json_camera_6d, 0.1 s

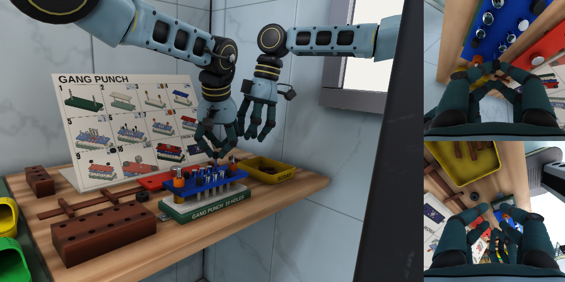R 97 -19 703, -22 96 18, 32 25 -92, 17, tips 19 -17 132, 19 16 131, -19 16 131, -19 -17 131. L 16 16 668, 5 82 57, -97 -10 23, 8, tips 18 15 131, 19 -9 130, -19 -6 130, -19 6 130. Base. Camera 295, 3 -97 -25
{"right": {"position": [0.097, -0.019, 0.703], "rotation": [0.922, 0.145, 0.359, 0.318, 0.248, -0.915], "gripper": 0.017, "thumb": [0.019, -0.017, 0.132], "index": [0.019, 0.016, 0.131], "middle": [-0.019, 0.016, 0.131], "ring": [-0.019, -0.017, 0.131]}, "left": {"position": [0.016, 0.016, 0.668], "rotation": [-0.241, 0.561, -0.792, -0.969, -0.095, 0.228], "gripper": 0.008, "thumb": [0.018, 0.015, 0.131], "index": [0.019, -0.009, 0.130], "middle": [-0.019, -0.006, 0.130], "ring": [-0.019, 0.006, 0.130]}, "base": [0.000, 0.000, 0.000]}

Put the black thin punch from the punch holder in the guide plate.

{"right": {"position": [0.097, -0.019, 0.703], "rotation": [0.922, 0.145, 0.359, 0.318, 0.248, -0.915], "gripper": 0.017, "thumb": [0.019, -0.017, 0.132], "index": [0.019, 0.016, 0.130], "middle": [-0.019, 0.016, 0.131], "ring": [-0.019, -0.016, 0.131]}, "left": {"position": [0.016, 0.020, 0.669], "rotation": [-0.241, 0.561, -0.792, -0.969, -0.095, 0.228], "gripper": 0.000, "thumb": [0.019, 0.000, 0.124], "index": [0.018, 0.013, 0.118], "middle": [-0.019, 0.014, 0.118], "ring": [-0.019, -0.014, 0.119]}, "base": [0.000, 0.000, 0.000]}
